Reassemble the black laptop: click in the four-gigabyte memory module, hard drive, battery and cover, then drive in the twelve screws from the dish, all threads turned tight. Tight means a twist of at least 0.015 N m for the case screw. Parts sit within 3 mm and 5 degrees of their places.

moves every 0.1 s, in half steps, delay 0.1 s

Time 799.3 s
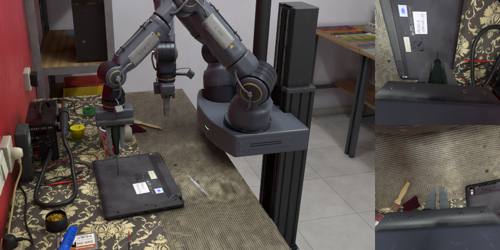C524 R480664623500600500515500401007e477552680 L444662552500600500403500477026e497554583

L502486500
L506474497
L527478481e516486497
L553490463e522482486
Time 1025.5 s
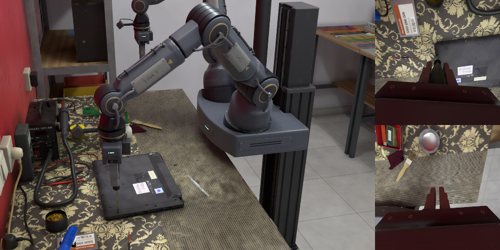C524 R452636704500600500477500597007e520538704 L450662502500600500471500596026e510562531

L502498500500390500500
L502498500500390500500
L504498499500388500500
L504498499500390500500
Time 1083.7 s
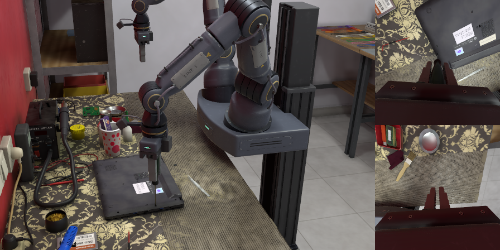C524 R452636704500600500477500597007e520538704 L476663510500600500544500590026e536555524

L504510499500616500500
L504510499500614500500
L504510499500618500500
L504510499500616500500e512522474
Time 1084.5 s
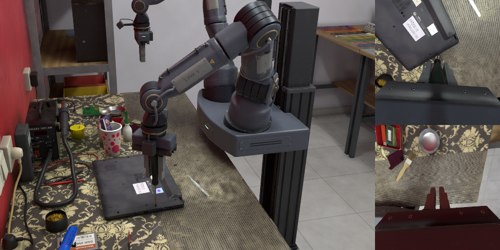C524 R452637704500600500477500597007e519538704 L476663510500600500585500447026e541561516

L504510499500568500500
L502510500500530498500
hold
hold
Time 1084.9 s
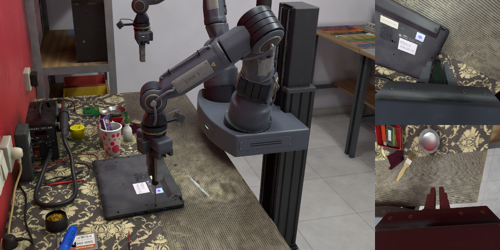C524 R452636704500600500477500597007e519538704 L476663510500600500558500418026e542563515

hold
hold
hold
hold
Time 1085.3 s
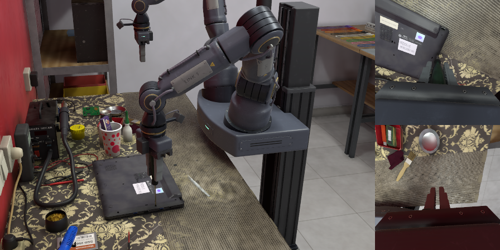C524 R452636704500600500477500597007e519538704 L476663510500600500558500418026e542563515

L504500499
L506488501500496500500
L508474501500468500500
L509466505500438500500
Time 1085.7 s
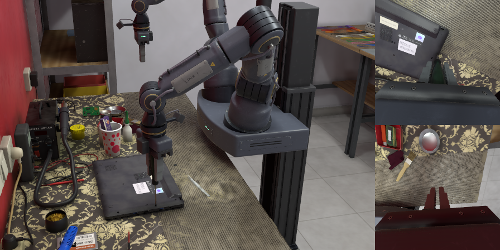C524 R452637703500600500477500597007e520538704 L477663510500600500558500419026e542562516

L509474505500412500500
L511486506500398500500
L513494506500392500500
L511494506500390500500e499484518
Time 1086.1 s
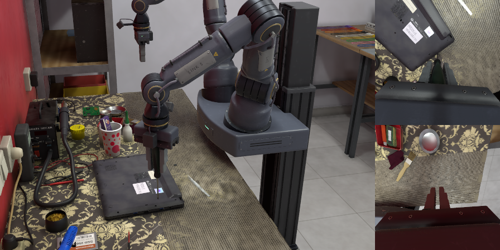C524 R452636704500600500477500597007e520538704 L479658511500600500597500476026e543555522

L511496506498392500500e499486516
L513498506500390500500e497486517
L511498506500390500500e497486517
L511498506500390500500
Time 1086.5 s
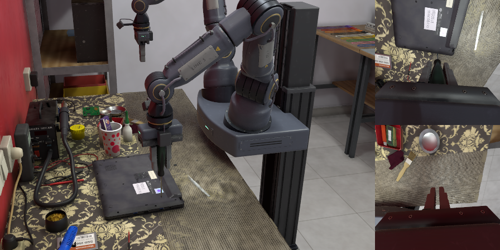C524 R452636704500600500477500597007e520538704 L481657512500600500589500545026e543553525

L511498506500390500500
L511498506500388500500
L511498506500390500500
L511498506500390500500
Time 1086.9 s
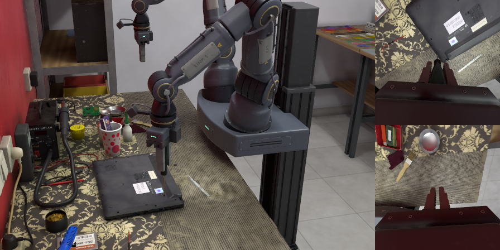C524 R452636704500600500477500597007e520538704 L483657513500600500517500598026e542549530

L511498506500392500500
L511498506500392500500
L511498506500390500500
L511498504500390500500
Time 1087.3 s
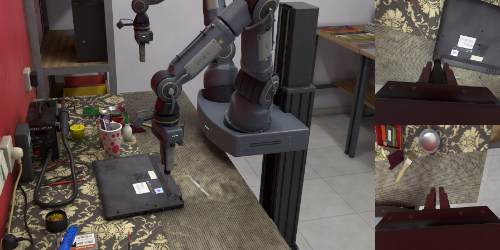C524 R452636704500600500477500597007e520538704 L485657514500600500449500586026e541547533

L511500506500390500500
L511500506500390500500e501494508
L511498504500388500500
L513498504500388500500
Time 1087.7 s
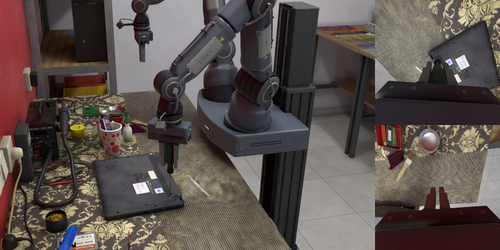C524 R452636704500600500477500597007e520538704 L487657516500600500402500522026e541545536

L513498506500392500500
L513498506500390500500
L511498504500392500500
L511500504500392500500
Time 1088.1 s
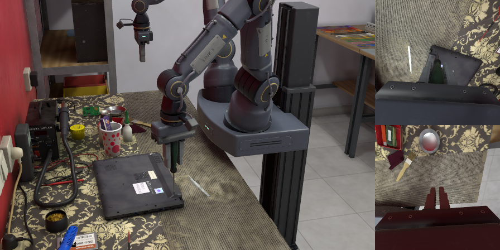C524 R452636704500600500477500597007e520538704 L489657516500600500418500443026e541544539

L511500504500398500500
L511498504498410500500
L507498503500446500500
L504498501500480500500
